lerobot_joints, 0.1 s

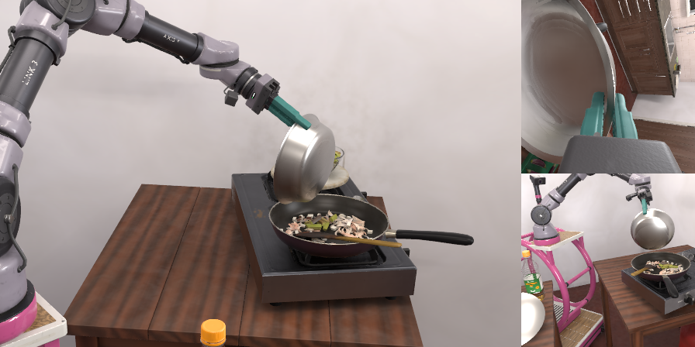R joints -41 47 -44 82 -52 60 10, 942 -110 405, 35 -78 -51, -7 -57 82, 8. Camera -91 -1109 847, 63 69 -36, 75 -66 3
{"j1.pos": -41.3, "j2.pos": 47.0, "j3.pos": -43.7, "j4.pos": 81.8, "j5.pos": -51.6, "j6.pos": 59.5, "j7.pos": 10.4, "grip.pos": 10}

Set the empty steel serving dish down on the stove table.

{"j1.pos": -42.8, "j2.pos": 39.0, "j3.pos": -41.1, "j4.pos": 90.8, "j5.pos": -48.1, "j6.pos": 54.3, "j7.pos": 9.7, "grip.pos": 0}
